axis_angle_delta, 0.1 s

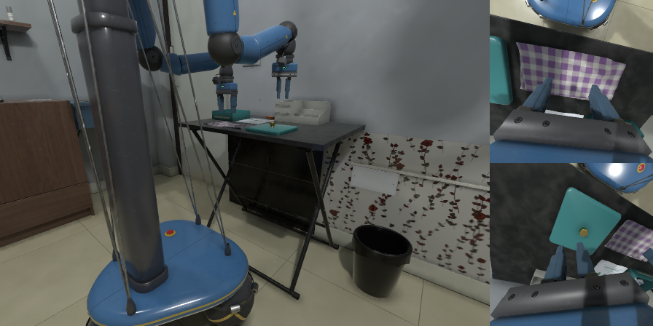R 444 -210 890, 14 10 -99, -57 82 0, 22. L 413 72 818, 0 0 -100, -1 100 0, 69. Base. Camera -422 -715 922, 74 60 -31, 63 -78 0

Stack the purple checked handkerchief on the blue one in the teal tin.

right position: 0.0 0.0 0.0
left position: -0.1 0.0 -3.4; rotation: -0.35 -0.76 0.54 0.2
base: 0.0 0.0 0.0
